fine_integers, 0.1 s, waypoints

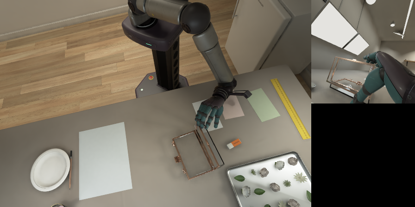R 371 533 102, 89 22 -41, 45 -27 85, 96, tips 14 -29 115, 22 108 123, 4 105 126, -12 107 122, -28 99 105. Camera 654 551 829, -32 -33 -89, -55 83 -11
37100,53257,10229,17269,14948,13226,9600,1355,-2898,11520,2217,10834,12325,391,10461,12556,-1235,10667,12150,-2792,9880,10529

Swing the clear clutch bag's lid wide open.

34872,54652,10231,17121,15451,13401,9600,1321,-3030,11389,2218,10989,12297,398,10378,12557,-1309,10254,12260,-2800,9972,10517
